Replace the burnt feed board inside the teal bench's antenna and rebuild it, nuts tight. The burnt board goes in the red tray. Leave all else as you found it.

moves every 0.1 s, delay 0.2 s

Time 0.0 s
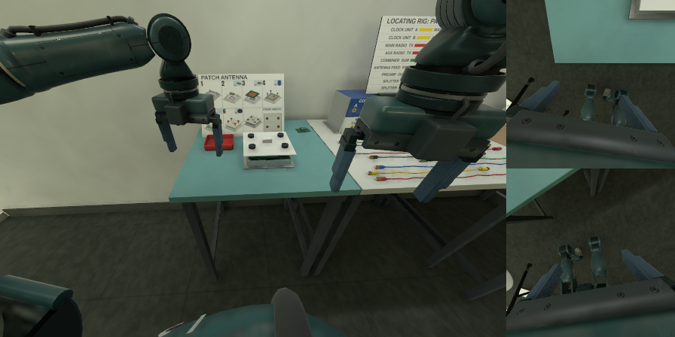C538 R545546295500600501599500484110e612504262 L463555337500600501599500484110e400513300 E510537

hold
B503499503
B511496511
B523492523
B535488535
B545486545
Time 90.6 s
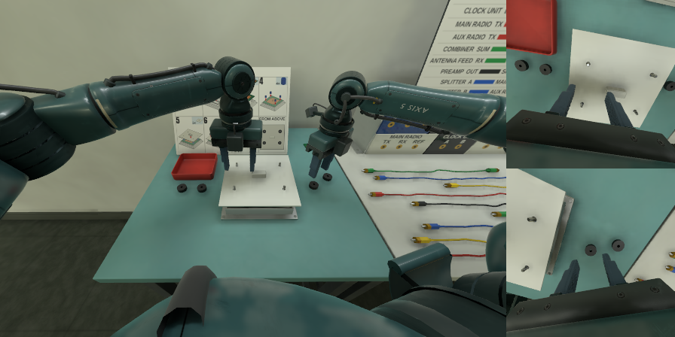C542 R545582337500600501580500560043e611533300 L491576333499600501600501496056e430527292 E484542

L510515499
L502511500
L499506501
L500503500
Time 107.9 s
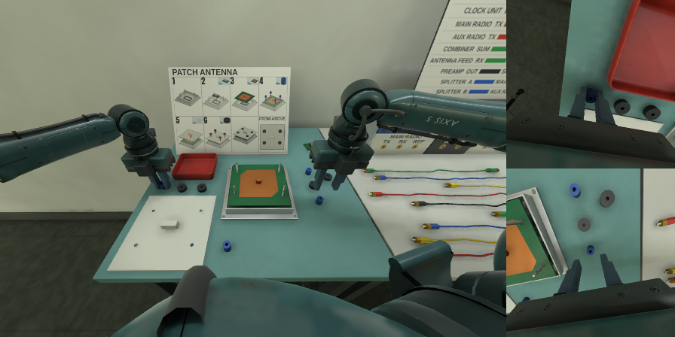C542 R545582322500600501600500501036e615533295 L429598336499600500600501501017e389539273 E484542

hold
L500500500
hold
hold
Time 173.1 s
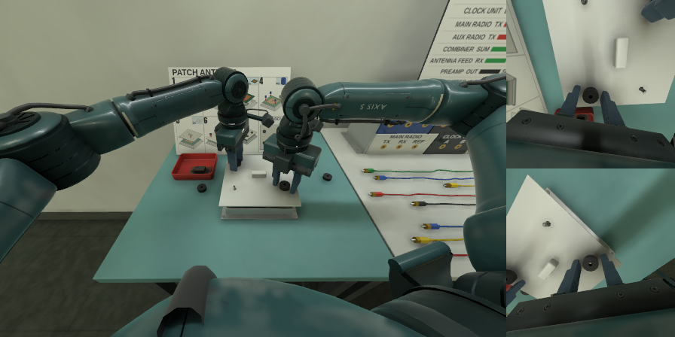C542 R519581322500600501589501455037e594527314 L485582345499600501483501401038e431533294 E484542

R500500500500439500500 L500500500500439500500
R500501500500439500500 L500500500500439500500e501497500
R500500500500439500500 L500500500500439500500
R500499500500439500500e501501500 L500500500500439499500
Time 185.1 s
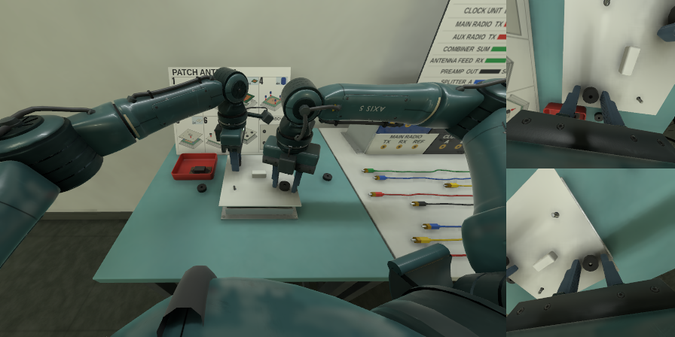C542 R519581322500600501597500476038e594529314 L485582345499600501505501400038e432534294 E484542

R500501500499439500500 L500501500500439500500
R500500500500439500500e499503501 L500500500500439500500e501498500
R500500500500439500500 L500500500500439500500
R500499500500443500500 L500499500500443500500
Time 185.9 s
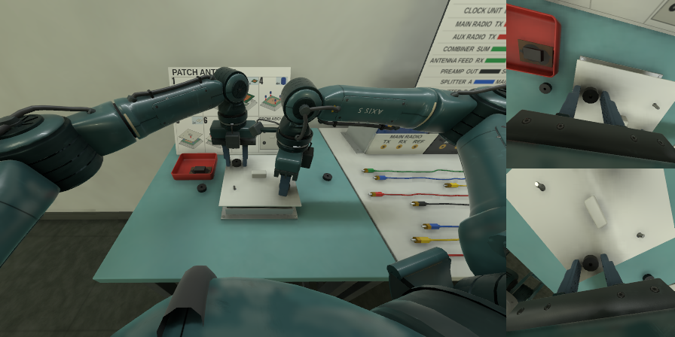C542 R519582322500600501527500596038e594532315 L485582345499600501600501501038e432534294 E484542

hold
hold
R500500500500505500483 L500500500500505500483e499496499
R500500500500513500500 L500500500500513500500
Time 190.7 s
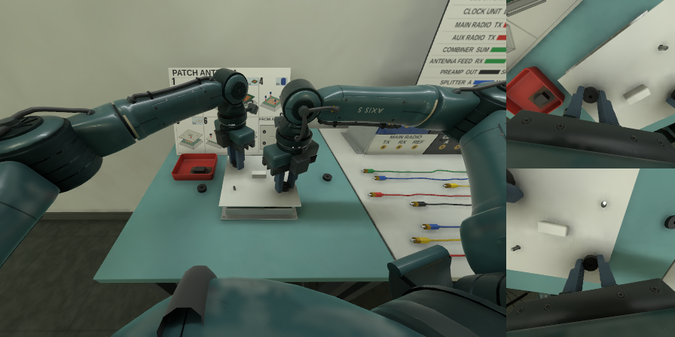C542 R519582322500600500595500532025e594530314 L485582345499600501558501419025e431535294 E484542

R500500500500562500500 L500500500500561500500
R500500500500561500500 L500500500500561500500
R500500500500561499500e500494499 L500500500500562500500e499500500
R500500500500561499500 L500500500500562500500
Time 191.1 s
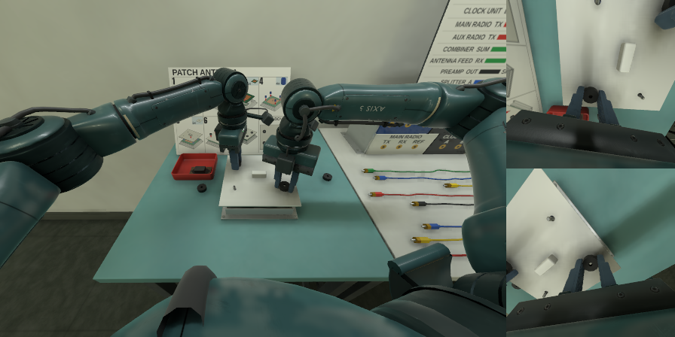C542 R519582322500600500585501447025e594529314 L485582345499600500474500403025e432535294 E484542

R500500500500557499500 L500500500500557500500
R500500500500537500500 L500500500501536500500
L500500500501514500500
L500500500500503500500
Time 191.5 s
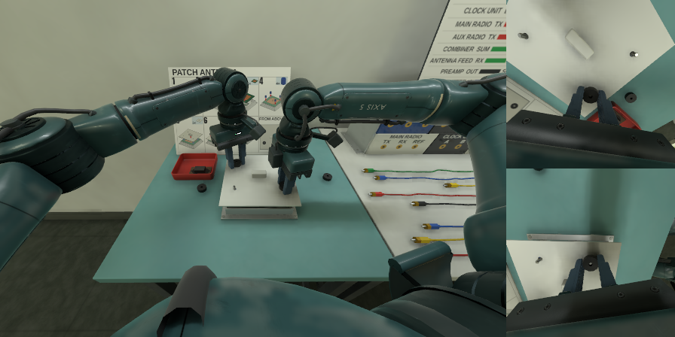C542 R519582322500600500519500402025e594527314 L485582345499600500411499454025e432535294 E484542

R500500500500500500500
hold
R500500500500499500513 L500500500500499500513
R500500500500495500500 L500500500500495500500
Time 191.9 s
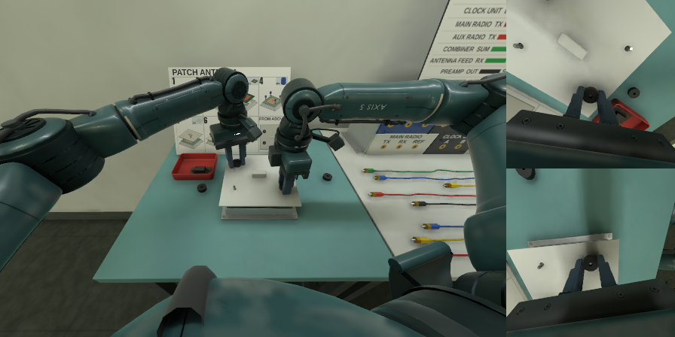C542 R519582322500600500513500401025e594527314 L485582345499600501409499459025e432535294 E484542

R500500500500488500500 L500500500500487500500
R500500500500469500500e500499500 L500500500500468500500e500497500
R500500500500450500500 L500500500500451500500
R500500500500441500500 L500500500500441500500
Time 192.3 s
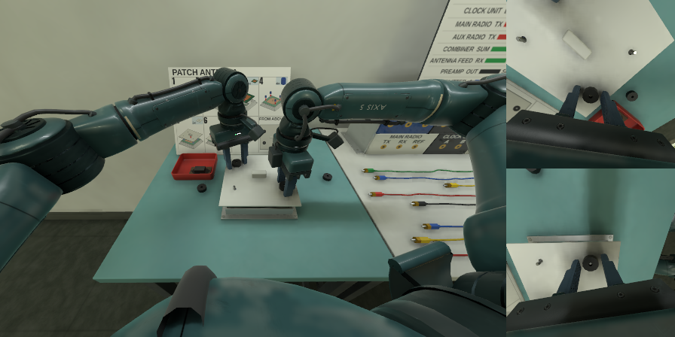C542 R519582322500600500526501404038e594527314 L485582345499600501415499447038e432536294 E484542

R500501500500439500500 L500501500500439500500e499499499
R501500500500439500500e500503500 L500500500500439500500
R500500500500439500500 L500499500500439500500
R500500500500439500500 L500500500500439500500
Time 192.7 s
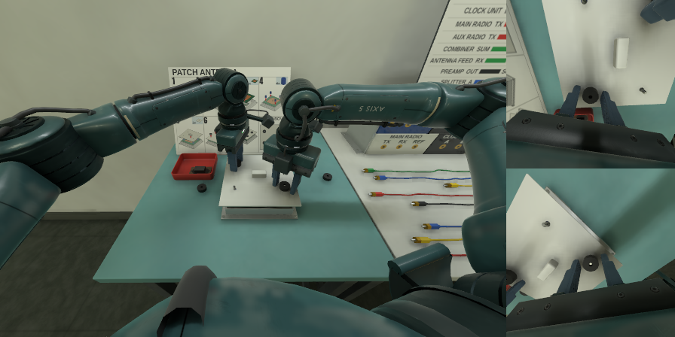C542 R519582322500600501590500455038e594529314 L485582345499600501483501401038e432535294 E484542

R500501500500439500500e499503501 L500501500500439500500e499499499
R500500500500439500500 L500500500500439500500
R500500500500439500500 L500499500500439500500
R500500500500439500500e499503501 L500500500500439500500e500499499
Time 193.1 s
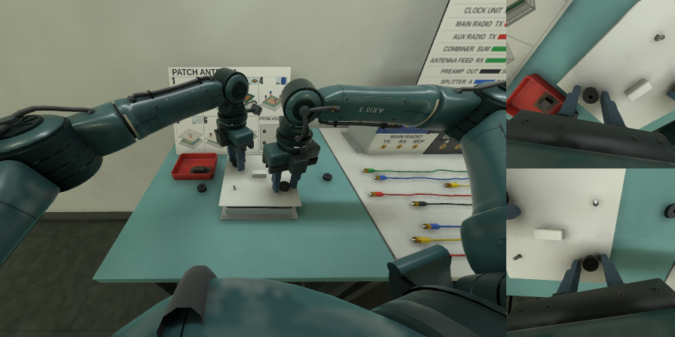C542 R519582322500600501591500541038e594530314 L485582345499600501565502424038e432534294 E484542

R500500500500443500500 L500501500500443499500
R500499500500463500500 L500500500500463499500
R500500500
hold
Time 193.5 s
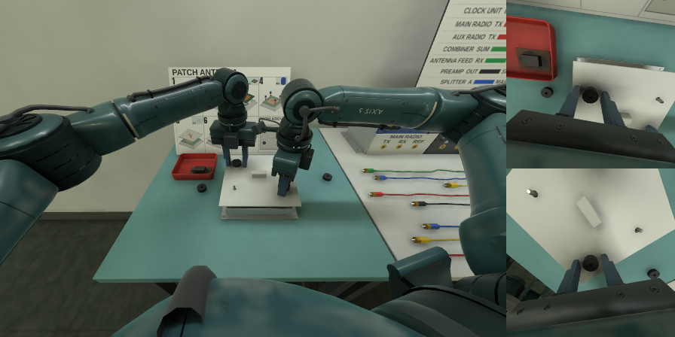C542 R519582322500600501532499595038e594532315 L485582345499600501600501497038e431534294 E484542

L500500500500500500500
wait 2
R500500500500504500482 L500500500500505500482
R500500500500512500500 L500500500500513500500
R500500500500532500500 L500500500500532500500
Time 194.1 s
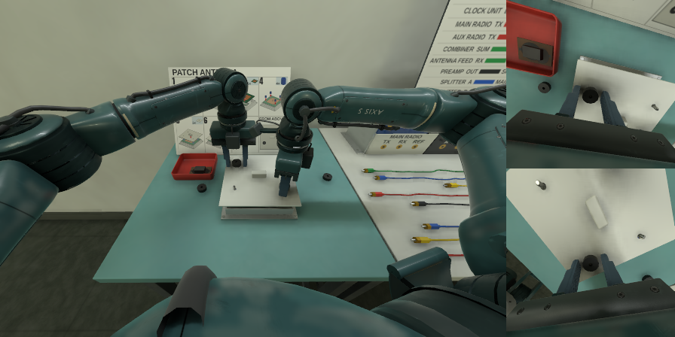C542 R519582322500600501528499596038e594532315 L485582345499600501600501502038e431534294 E484542

R500500500500550500500e500495500 L500500500500550500500e501498499
R500500500500559500500 L500500500500559500500
R500500500500561500500 L500500500500560501500
R500500500500561500500e500494499 L500500500500561501500
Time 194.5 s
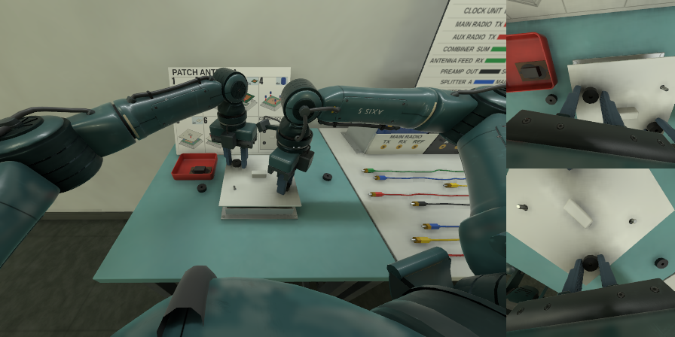C542 R519582322500600501564500577027e594531314 L485582345499600501592501460032e431534294 E484542

R500500500500561500500 L500500500500561500500
R500500500500561500500 L500500500500561499500e499500500
R500500500500561500500 L500500500500561500500
R500500500500561500500 L500500500500561500500
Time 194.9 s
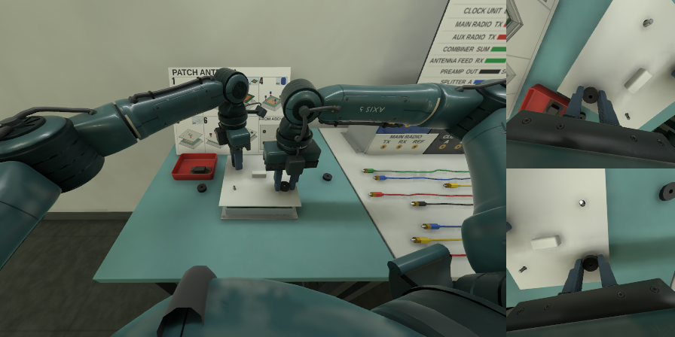C542 R519582322500600501600500500027e594529314 L485582345499600500528501404026e432535294 E484542

R500500500500562500500 L500500500500561500500e499498499
R500500500500562500500e499494499 L500500500500561500500
R500500500500557500500 L500500500500557500500
R500500500500536500500 L500500501500537500500
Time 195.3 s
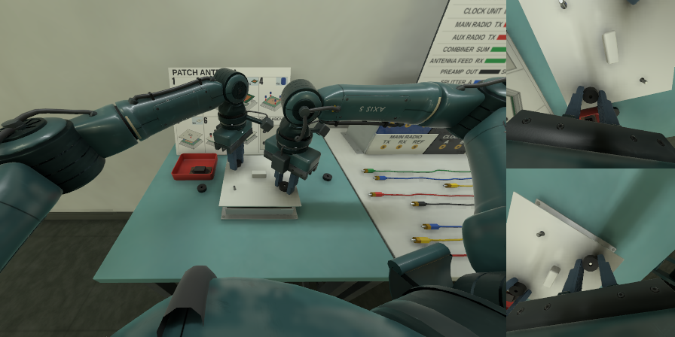C542 R519582322500600501563501422027e594528314 L485582345499600500444500417026e432535294 E484542

R500500500500514500500 L500500501500515500500
hold
hold
R500500500500495500511 L500500501501494500512
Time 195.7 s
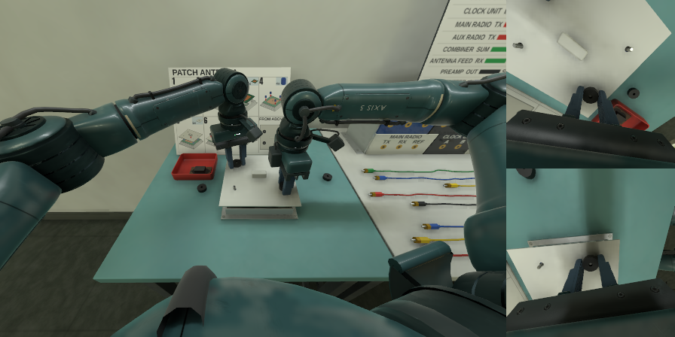C542 R519582322500600501514501401027e594527314 L485582345499600500409499459026e432535294 E484542

R500500500500487500500 L500500501501486500500
R500500500500469500500 L500500500500468500500
R500500500500451500500e500501500 L500500499500450500500
R500500500500441500500 L500500500500441500500
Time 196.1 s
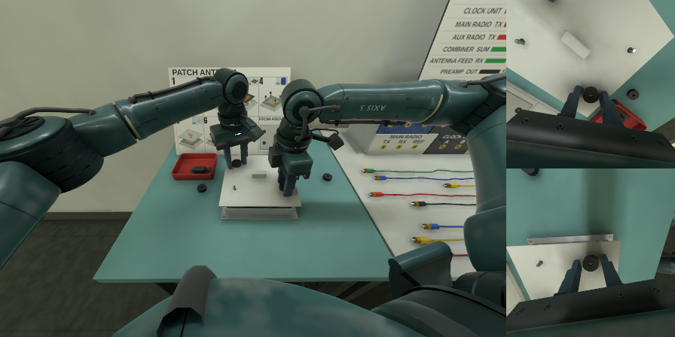C542 R519582322500600501522501402038e594527314 L485582345499600501413499451038e432535294 E484542

R500500500500439500500 L500500500500440500500e499497499
R500500500500439500500 L500500500500439500500
R501500500500439500500 L500500500500439500500
R500500500500439500500e498503501 L500500500500439499500
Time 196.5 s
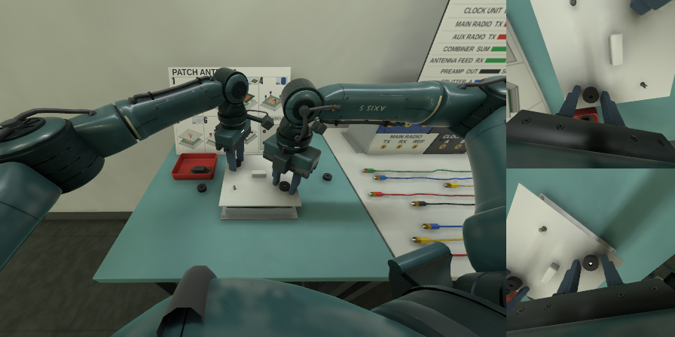C542 R519582322499600501584501446038e594528314 L485582345499600501472500404038e432535294 E484542

R500500500500439500500 L500500500500439500500e499498499
R500500500500439500500 L500500500500439500500
R500500500500439500500 L500500500500439500500
R500500500500439500500e499502501 L500500500500439500500e501498500
